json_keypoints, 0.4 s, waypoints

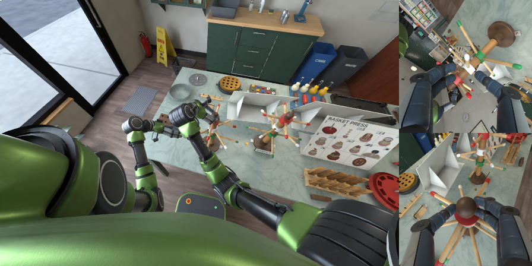R 529 25 350, 35 -67 -65, -88 -47 1, 29, tips 0 -23 145, 12 23 146, -12 22 146. L 444 198 259, 11 -93 -35, 70 32 -63, 34, tips 0 26 145, 12 -25 147, -12 -25 147. Base. Camera 99 15 898, 49 10 -87, 20 -98 0
{"right": {"points": [487.0, 105.3, 428.2, 550.8, 36.6, 349.5, 507.9, 13.6, 349.9], "thumb": [0.0, -23.5, 144.9], "index": [11.5, 23.0, 146.4], "middle": [-11.5, 21.6, 145.9]}, "left": {"points": [430.6, 310.0, 300.8, 462.5, 206.8, 241.9, 424.6, 189.7, 276.0], "thumb": [0.0, 25.8, 145.3], "index": [11.5, -25.2, 146.8], "middle": [-11.5, -25.0, 146.6]}, "base": [0.0, 0.0, 0.000]}

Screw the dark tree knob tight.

{"right": {"points": [486.8, 105.5, 428.6, 555.1, 39.2, 350.0, 503.5, 11.5, 350.3], "thumb": [0.0, -27.6, 145.1], "index": [11.5, 28.1, 146.7], "middle": [-11.5, 26.7, 146.3]}, "left": {"points": [430.7, 310.0, 300.9, 462.6, 206.9, 241.9, 424.7, 189.7, 276.0], "thumb": [0.0, 25.5, 145.2], "index": [11.5, -25.3, 146.7], "middle": [-11.5, -25.5, 146.6]}, "base": [-0.1, -0.1, 0.000]}
